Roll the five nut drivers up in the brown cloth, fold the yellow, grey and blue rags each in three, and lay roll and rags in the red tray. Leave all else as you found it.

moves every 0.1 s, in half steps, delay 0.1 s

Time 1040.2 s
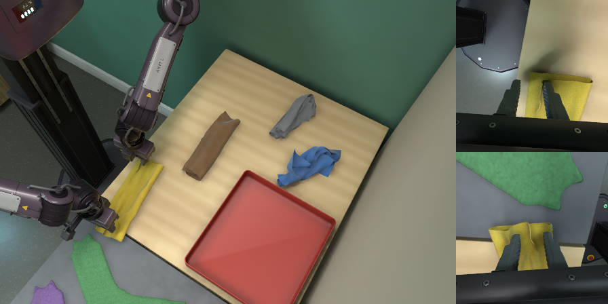C561 R418785346503600499409503542032e342687345 L435785401493600505591508458032e473675451

R484498506508500512500 L492498506
R484498508506500510500 L492498506
R484498508504500506500 L492500506
R484498508502500504500 L492500506
R484500508502500504500 L492498506
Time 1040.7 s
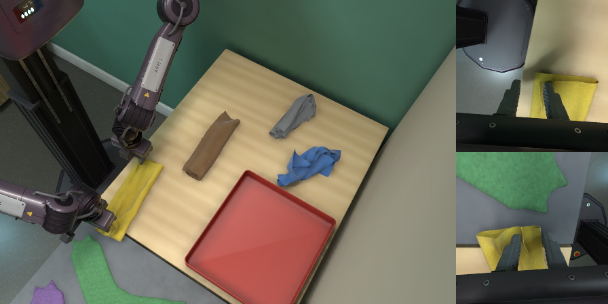C561 R413785347494600504409493542032e345689346 L433785402493600505590508458032e473676452

R486500508 L492498506
R486498510502500502500 L494498506
R488498508 L496498506
R492498506500500502500 L496500504
L498500504
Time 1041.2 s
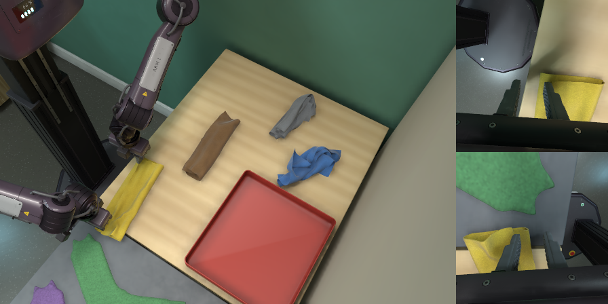C561 R410785349492599506410490542032e344689346 L431785403493600505591508458032e472676452

hold
hold
hold
L500496502
R500486502502502498500 L506482502500496498500
R500470502502504496500 L512464504498492498500
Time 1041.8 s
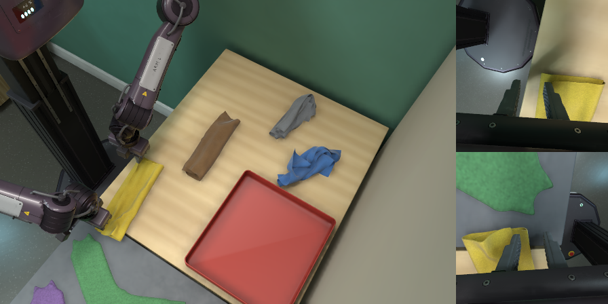C561 R410785349491599506410490542032e344689346 L431785403493600505591508459032e472676452

R498452502504506494500e480492500 L520444506496486498500e532474518
R498440502506506490500e476490500 L528430506496482498500
R500442502508508488500 L534434506496478496500
R502450502510512488500 L538450510496474494500
R502460500510512486500 L542462510496470494500
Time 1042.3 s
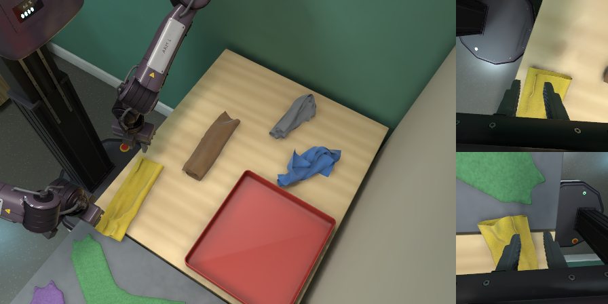C561 R410772349500599512412495547032e337686346 L439769404496600500596504474032e481670459

R502466500512512484500 L546470508494468494500
R502470502512514482500 L548474510494466494500
R502472504512516482500 L550476512494464494500
R502474504512514482500 L552478512494464494500
R504476504512514482500 L552480512494466492500
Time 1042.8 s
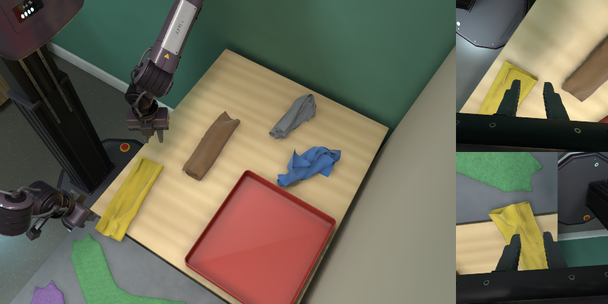C561 R411763349518596522419502558032e327681346 L452761406503600495600498506032e486666469

R504480504512514482500 L554482512492466492500
R504480504512514482500 L556484512492466494500
R504482504512514482500 L554486512494466494500e510484528
R504482504512514482500 L554488512494466492500
R504482504512514482500 L556490512494466492500
